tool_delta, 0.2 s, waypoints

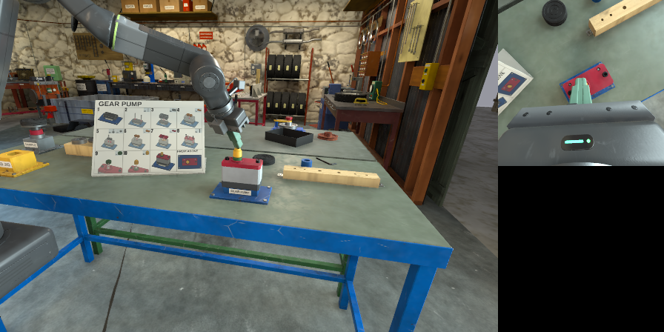R -29 202 717, 31 84 44, 82 0 -58, 0. Base. Camera 367, 1 36 93, 100 -2 0

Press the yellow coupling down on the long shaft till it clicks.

R500500501501497499500 B500500500
